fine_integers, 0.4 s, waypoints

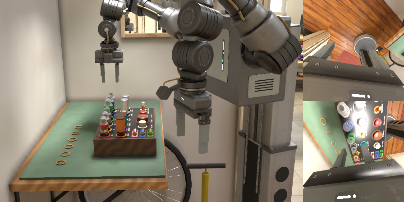R 385 -388 261, 0 0 -100, -93 36 0, 45. L 388 359 273, 0 0 -100, 0 -100 0, 110. Base. Camera 804 1173 644, -34 -89 -29, -93 36 -2
38524,-38754,26115,17738,-25926,-62,4474,38772,35861,27289,-31408,5,-2,11000,0,0,0

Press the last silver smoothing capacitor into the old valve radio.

43709,-36144,27769,17765,-25943,-73,4474,38778,35854,27278,-31413,5,0,11000,-2,0,-1
